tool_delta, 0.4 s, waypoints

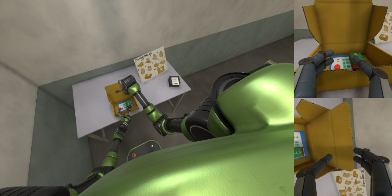R -214 673 508, -51 56 66, -22 -82 52, 52, tips 0 -35 145, 12 34 146, -12 33 146. L -230 883 389, -31 11 94, 95 11 30, 45, tips 0 32 146, 12 -30 147, -12 -31 147. Base. Camera 972, 0 87 50, 100 0 0

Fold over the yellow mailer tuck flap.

R491518545511500502487t500507499i500494500m500495499 L484499498501499503509t500509501i500500500m500501500 B500500500
